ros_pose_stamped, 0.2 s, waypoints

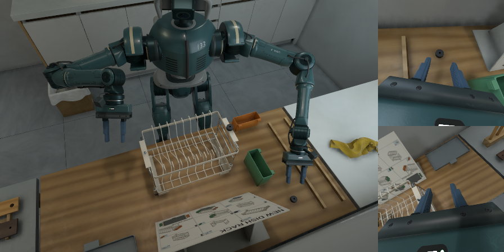R 462 -300 309, 70 -12 -70, -17 -99 0, 44. L 623 401 71, 73 -14 -67, -18 -98 0, 48. Base. Camera 915 -128 1000, -56 11 -82, 15 99 3
right_pose: {position: {x: 0.4621, y: -0.3002, z: 0.3088}, orientation: {x: 0.919, y: -0.078, z: 0.384, w: 0.033}}
right_gripper: {position: 0.0438}
left_pose: {position: {x: 0.6229, y: 0.4014, z: 0.0712}, orientation: {x: 0.911, y: -0.084, z: 0.403, w: 0.037}}
left_gripper: {position: 0.0479}
base: {forward: 0.0000, left: 0.0000, turn_left: 0.000}

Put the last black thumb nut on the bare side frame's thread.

right_pose: {position: {x: 0.4621, y: -0.3002, z: 0.3087}, orientation: {x: 0.919, y: -0.078, z: 0.384, w: 0.033}}
left_pose: {position: {x: 0.6400, y: 0.4023, z: 0.0560}, orientation: {x: 0.907, y: -0.084, z: 0.411, w: 0.037}}
base: {forward: 0.0001, left: 0.0001, turn_left: 0.000}
